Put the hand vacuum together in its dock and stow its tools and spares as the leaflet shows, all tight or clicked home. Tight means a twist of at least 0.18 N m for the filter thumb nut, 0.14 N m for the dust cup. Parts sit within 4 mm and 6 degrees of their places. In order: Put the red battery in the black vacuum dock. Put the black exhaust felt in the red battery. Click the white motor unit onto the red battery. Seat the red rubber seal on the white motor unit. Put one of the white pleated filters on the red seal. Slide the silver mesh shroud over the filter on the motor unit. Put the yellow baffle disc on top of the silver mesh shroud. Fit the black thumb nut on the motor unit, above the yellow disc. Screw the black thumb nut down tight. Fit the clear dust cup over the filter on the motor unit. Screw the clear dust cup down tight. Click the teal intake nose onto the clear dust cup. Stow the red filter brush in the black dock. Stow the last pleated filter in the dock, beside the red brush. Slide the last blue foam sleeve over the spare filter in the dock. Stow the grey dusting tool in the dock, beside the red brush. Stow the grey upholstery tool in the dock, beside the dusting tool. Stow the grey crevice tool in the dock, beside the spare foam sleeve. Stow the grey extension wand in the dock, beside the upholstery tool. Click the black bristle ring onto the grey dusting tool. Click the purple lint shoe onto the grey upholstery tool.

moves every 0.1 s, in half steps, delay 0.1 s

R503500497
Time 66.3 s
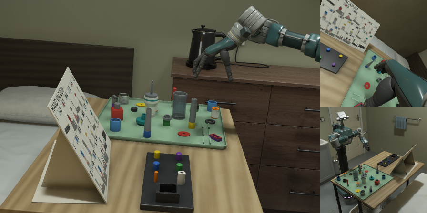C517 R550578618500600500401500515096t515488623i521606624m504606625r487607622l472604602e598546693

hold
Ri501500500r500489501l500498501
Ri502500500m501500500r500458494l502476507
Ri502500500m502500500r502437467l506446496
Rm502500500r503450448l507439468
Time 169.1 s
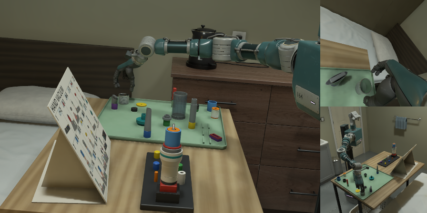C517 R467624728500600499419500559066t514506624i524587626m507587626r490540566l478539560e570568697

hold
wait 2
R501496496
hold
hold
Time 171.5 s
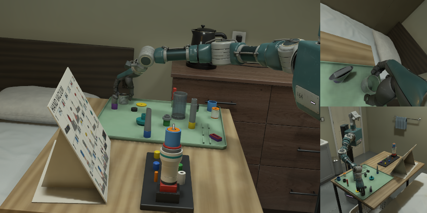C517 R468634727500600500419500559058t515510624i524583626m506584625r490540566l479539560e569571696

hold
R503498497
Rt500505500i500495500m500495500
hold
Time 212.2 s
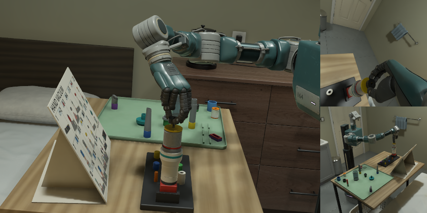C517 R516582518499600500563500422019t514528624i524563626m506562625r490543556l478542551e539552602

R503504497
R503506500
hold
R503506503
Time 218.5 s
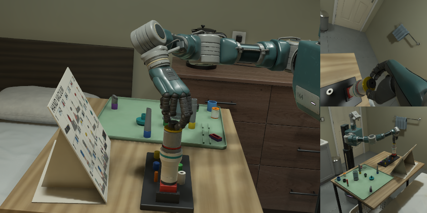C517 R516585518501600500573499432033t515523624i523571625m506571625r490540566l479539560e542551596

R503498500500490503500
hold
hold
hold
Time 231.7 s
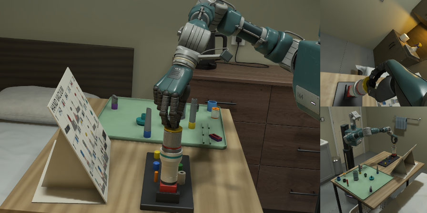C517 R516585518501600501438501422019t514529624i524563625m506564625r490541560l479540554e544522618

R504496496500604500500
R503496497500612500500t504517495r500501498l500501498e539476412
R501496496500616500500e513526412
R501496499501618501500r499501498e495568411
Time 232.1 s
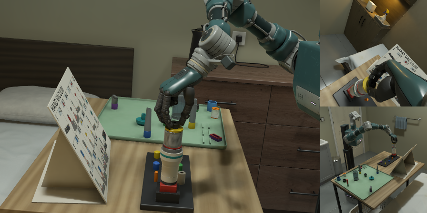C517 R516585518500600500401500485019t515529624i524563625m506564625r490542557l478541552e551516603

R501496499500620500500e490596407
R503498500501620499500e500612400
R504500501501616499500e521600395
R507502504503580497500
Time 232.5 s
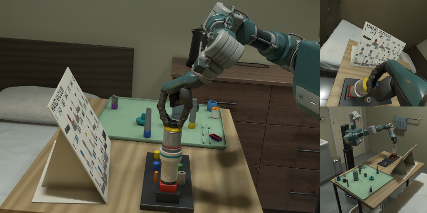C517 R515585517500600499420500560019t515529624i524563625m506564625r490542556l478541551e551534585

R507500504501536499500
R506498506501508499500
hold
hold
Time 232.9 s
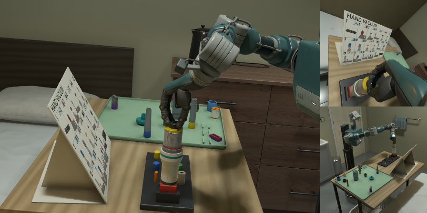C517 R516585518500600500431500572019t515529624i524563625m506564625r490542556l478541551e553537581

hold
Rt501510498i499495499m500496499
R501496501500492500500t500501500i500499500m500499500
R501496501500458500500t500499500i500501500m500501500
R501498501500422500500t500499500i500501500m500501500
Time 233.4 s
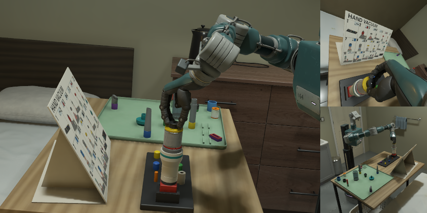C517 R516585517500600501424500565022t516528625i524565626m505565626r490542556l478541551e552536583

R503498503500400500500t500498499i500502499m500502499
R503498503497396500500t500498500i500503500m500503500e450508600
R501498501497394500500t499496500i500506500m500505500r500498502l500499502
R501500501500394500500r500498506l500499503
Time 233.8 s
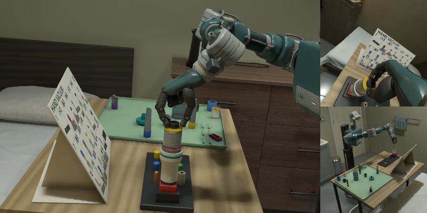C517 R516585518500600500400500509027t516526624i524568626m505568625r490542556l478541551e545535597

R501500501500394500500i500502500m501502500
R503500500500396500500l501498503e476530582
R501500501499396499500r500500502l501498503
R501500501499396499500r500500502l501499503
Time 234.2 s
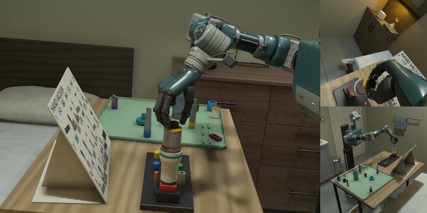C517 R516585518500600501420500441033t515523625i524571626m506570625r490540562l478539555e538540614

R500500500499396499500r500500502
R499502499497398500500r500500502l500500502
R500502497500400500500r500500502
R501502499500400500500e501538459
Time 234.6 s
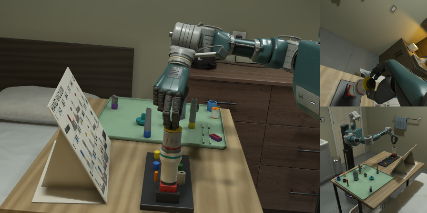C517 R516585518500600500486500401033t515523625i524571626m506570625r490540565l478539558e536552621

R503500497500398500500l500500501e508520441
R501500499500396500500
R504500499500402500500
R506504500500410500500e531478394
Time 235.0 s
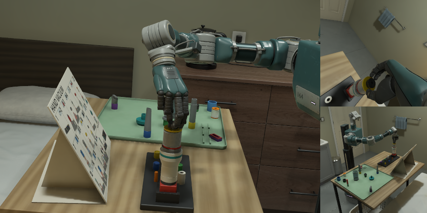C517 R516585518500600500552500415033t515523625i524571626m506570625r490540566l478539559e538555606

R504502499500426500500e541460398
R503496500499458501500
R504498501499488501500
R501500504501502501500
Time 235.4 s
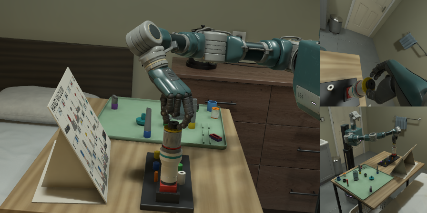C517 R516585517500600499577499437033t515523625i524571626m506570625r490540566l478539559e542550594

hold
Re506492494
hold
hold
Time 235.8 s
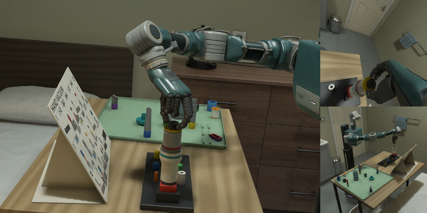C517 R516585518500600500577500436033t515523625i524571626m506570625r490540566l478539559e543548594

Rt500501500i500498500m500499500
R503498500500502500500t500506500i500494500m500495500
Ri500494500m500495500
Rt500505500i500493500m500495500
R504500501500506500500t500500499i500493500m500494500
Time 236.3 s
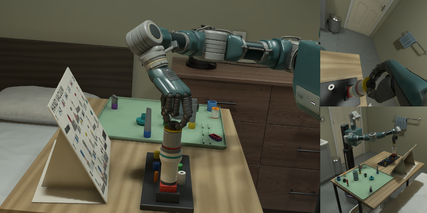C517 R516585518500600500576500435023t515527625i524565626m506566626r490540566l478539559e543548595

R503500500500534500500i500495500m500499500
R501500501500566500500t501508498i499497499m500498499
R501498504499590501500t502517497i499496498m500496498r500500497l501501498e469488612
R503498503499602501500t503521495i498494497m499493497l501501497
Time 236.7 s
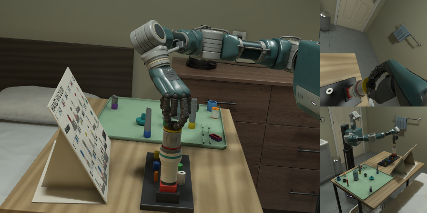C517 R516585518500600501554500416021t514527624i524562626m507564626r490540566l478539559e538548609

R506498500499606501500t502518495i498492497m499492496r500500497e495438585
R506498497497602500500i498489497m499490496r500500497l501501498
R506496497497596500500m500490496l501501498e520410528
R504496499497592500500t503517495r500500497l500500498
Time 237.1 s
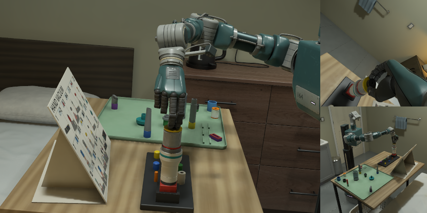C517 R516585518500600500487500401019t514530624i524563626m506565625r490540562l479540556e539534622

R504496499500590500500l500500498e539404477
R504496496500592500500r500501497l500500498
R504496496500598500500
R504496496500604500500r500501498l500501498e551440419
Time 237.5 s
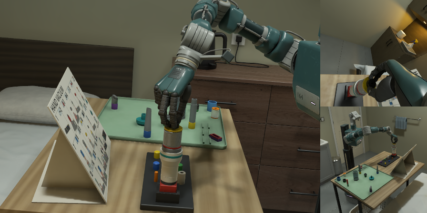C517 R516585518500600500432500427019t514530624i524562626m506565625r490541559l479540553e547517615

R503498497500612500500e539476412
R503498497500616500500e513526412
R501498499500620500500r500501499l500501499e492572414
R501498499500620500500e489598408
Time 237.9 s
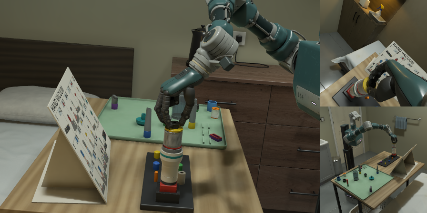C517 R516585518500600500401500484019t514530624i524562626m506565625r490541557l478541552e552515603

R503498500501620499500e500610402
R504500501501614499500t504517495r500501499e520598399
R507500504503580497500
hold
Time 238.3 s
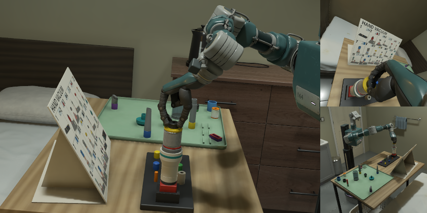C517 R515585517499600499425500566019t515529624i524562626m506564625r490542556l478542551e553536581

R506498506501508499500t503515496i498491497m500492497
hold
hold
hold
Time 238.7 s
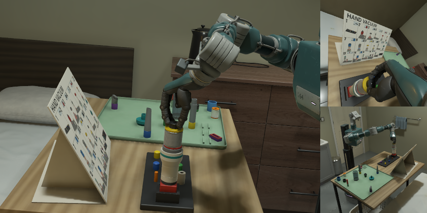C517 R516585518500600500431500572019t515529625i524562626m506564625r490543556l478542551e553536580

R503498500t502512497i498493498m500494498
R503498500500492500500t501505499i499497499m500498499
R501498501500460500500t500499500i500501500m500501500
R501498501500422500500t500499500m500501500
R501500504500400500500t499498500i500501500m500502500e447498597
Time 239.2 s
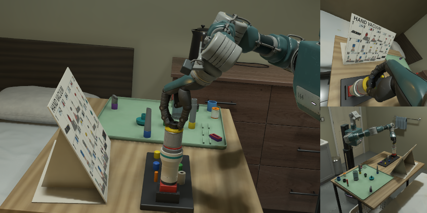C517 R516585517500600501415500552022t516528625i524564626m506566626r490543556l478542551e550534587

R503498503497396500500t499498500i500502500m500502500
R501500501497396500500t499495500i500506500m500505500r500500501l500500501
R501498501500394500500i500507499m500504500r500500503l501498503
R503500500500394500500t500498500i500505499m500502500r500499504l501497504
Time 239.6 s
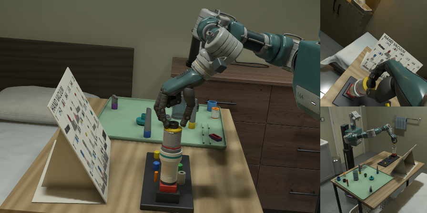C517 R516585518500600501402500482032t515523625i524570626m506570626r490543557l478541552e541536606

R501498501500394500500i500501500r500498507l500499503e476528582
R501500501499394499500r500499504l500499502
R501500501497396500500r499501503l500500502
R500502500499398499500r500500502
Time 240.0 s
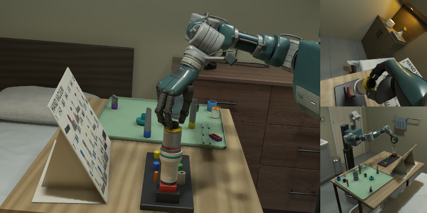C517 R516585518500600501439501421032t515523625i524571626m506570626r490541563l478539556e537543620

R499502499500398500500r500499503l500500502
R500502497499400499500
R501502499499400499500l501500502
R501502499500398500500e506522439
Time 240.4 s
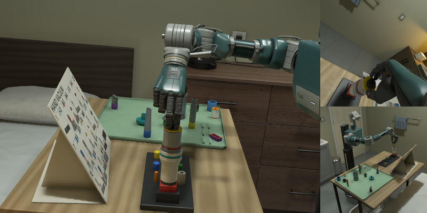C517 R516585518500600500503500400032t515523625i524571626m506570626r490540566l478539558e536553619

R503500497500394500500
R506500497500402500500l500500501
R507504499500412500500e531480396
R503502500501426501500e543460396
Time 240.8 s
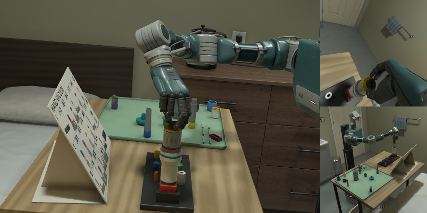C517 R516585518501600500559499419032t515523625i524571626m506570626r490540566l479539559e538554606

R501496501500458503500
R503496500499488501500
hold
R503500503
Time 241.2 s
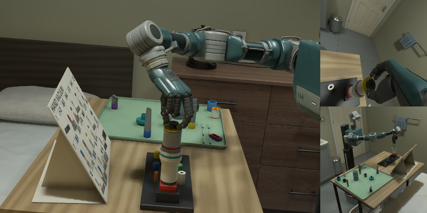C517 R516585518500600499577500436032t515523625i524571626m506570626r490540566l479539559e542549595

hold
hold
Rt500502500i500498500m500499500
R501500501500502500500t500506500i500493500m500494500
hold
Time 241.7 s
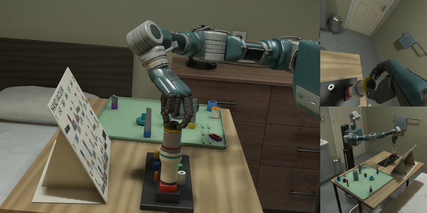C517 R516585518500600499577500436032t515524625i524570626m506570626r490540566l479539559e542549595

Rt500506500i500493500m500494500
R503500500501506501500t500501499i500493499m500499499e500494506
R503500500501536501500t500502499i499497499m500498499e481494548
R503498500500566500500t501510497i499496498m500496498r500500499l500500499
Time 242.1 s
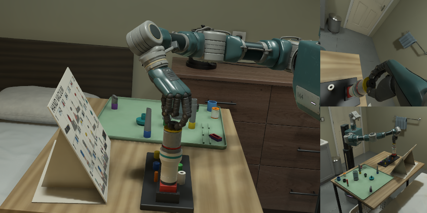C517 R516585518500600500575500434022t515527625i524563626m506565626r490540566l479539559e542549596

R503498503499588499500t502515496i498495498m500494498r500500497l501500497
R503496503497602500500t502517496i499493498m500492498e480468601
R504496499499606501500t502518495i498491498m499491497r500500497l501501497e497434583
R507496499499602501500i498491497r500500497
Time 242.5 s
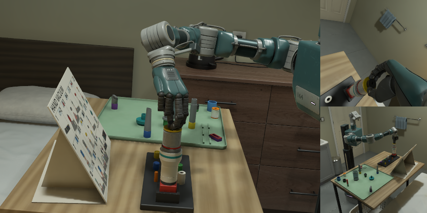C517 R515585518500600501521501402020t515529624i524563626m507565626r490540563l479539557e537542618

R506496497497594500500t503517495l500500498e521410524
R503496497497592500500r500500497l500500498
R503494497500590500500
R506496497500592500500r500501497l500501498e546412453
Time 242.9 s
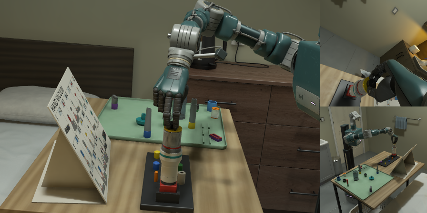C517 R516586518500600500458500409019t515529624i524562625m505565626r490540560l479540554e543524620

R506496497500598500500
R506496497500606500500
R504496496500612500500r499501498l500501498e532488416
R501496496500616500500e506536416
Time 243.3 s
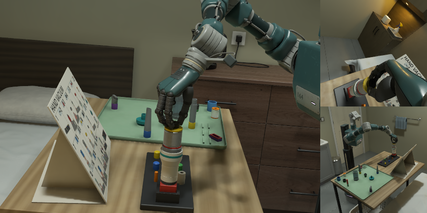C517 R516586518500600500410500456019t515529624i524562625m505564626r490541558l479541552e552513606

R500498497500618500500e489576414
R501498499500620500500r500502499e489598408
R504498501501620499500e502606401
R506500503500616497500
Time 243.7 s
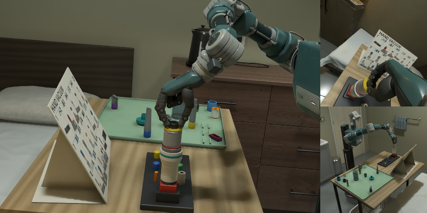C517 R515585517499600499406499534019t515529624i524562625m505564626r490543556l478542551e550529589

R507500504503580497500
R507498504501536499500
R504498504
hold
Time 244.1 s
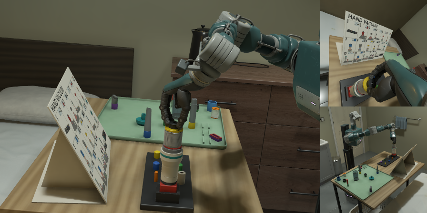C517 R516585517500600500430500572019t515529624i524562625m505564626r490543556l478542551e554535580

hold
hold
Rt501510498i499495499m500495498
R504498501500492500500t500501500i500499500m500499500
R503498503500460500500t500499500i500501500m500501500e474502536
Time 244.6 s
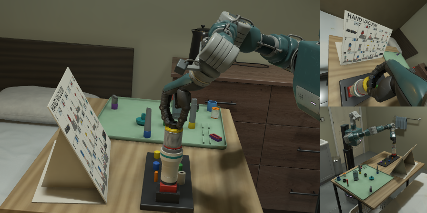C517 R516585517500600500430500572020t515529625i524563626m505565626r490543556l478542551e554535581

R501498501500424500500t500499500i500502500m500502500
R500498503500400500500t500498500i500502500m500502500
R503498503500394500500t500498500i500503500m500503500e447516600
R504498501500394500500t500495500i500506500m500504500r500499502l500499501
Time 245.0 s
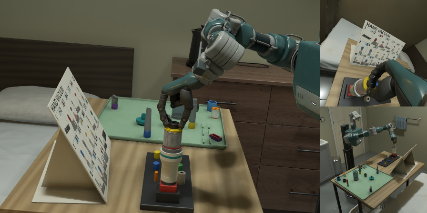C517 R516585517500600501407500536024t515527625i524565626m505567626r490543556l478542551e547534592

R501500501499396499500t500497499i500506499r500498506l501498505
R501498501497394500500i500503499m501502499r500499504l500498504
R501500501497394500500r500497504l500500504
R501500501500394500500i500499500m501500500r500498504l500499504
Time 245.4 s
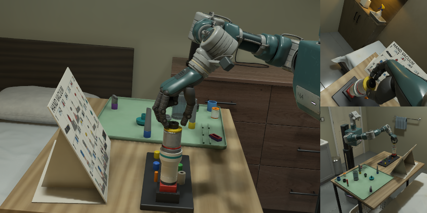C517 R516585518500600501407500464033t515523624i524571625m506570625r490541560l478540554e539539611

R501502501500396500500l501499504e486540551
R501502499500398500500
R501500499499400499500t500500501r500500502
R500500497499400499500l500500501
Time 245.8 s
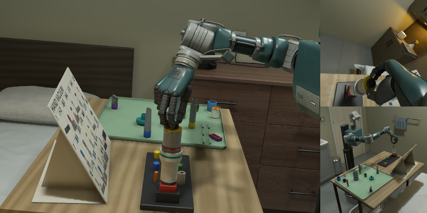C517 R516585518499600501461501408032t515523624i524571625m507571625r490539564l479539559e536549622

R501502499499398499500r500501501
R501502499500396500500r500501501
R503502497500396500500
R504500499500402500500e524488404
